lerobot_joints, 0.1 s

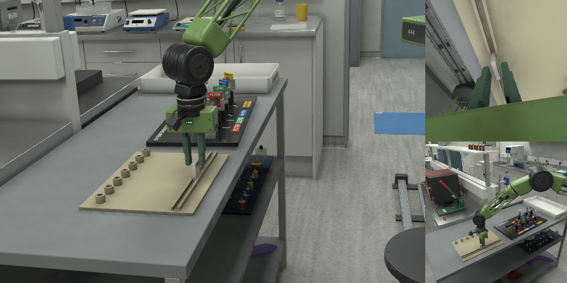R joints -19 70 62 0 48 -40, 1038 339 44, -1 0 -100, 86 -51 -1, 22. Torso joints 849. Base. Camera 1370 1626 546, -27 -91 -32, -95 30 -6
{"j1.pos": -19.1, "j2.pos": 70.1, "j3.pos": 62.1, "j4.pos": 0.2, "j5.pos": 48.2, "j6.pos": -40.2, "grip.pos": 21, "t1.pos": 849.3, "forward.pos": 0.0, "left.pos": 0.0, "turn_left.pos": 0.0}

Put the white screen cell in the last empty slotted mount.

{"j1.pos": -19.1, "j2.pos": 70.7, "j3.pos": 62.0, "j4.pos": 0.2, "j5.pos": 47.7, "j6.pos": -40.2, "grip.pos": 21, "t1.pos": 849.4, "forward.pos": 0.0, "left.pos": 0.0, "turn_left.pos": 0.0}
